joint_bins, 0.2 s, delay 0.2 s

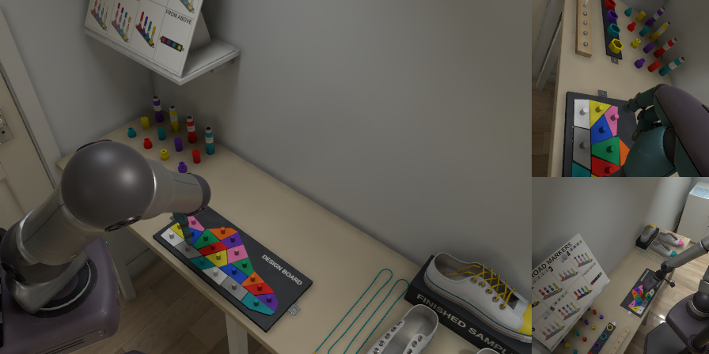R joints 53 42 64 134 0 18 -82, 333 127 140, 1 0 -100, 11 99 0, 65, tips 15 -7 124, 15 102 125, 6 44 73, -10 41 63, -21 39 59. Torso joints 727. Camera 208 -582 955, 31 65 -69, 90 -43 1

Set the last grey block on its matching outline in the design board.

132 136 126 119 117 150 112 188 128 128 128 128 128 128 128 128 128 128 128 129 128 128 129 128
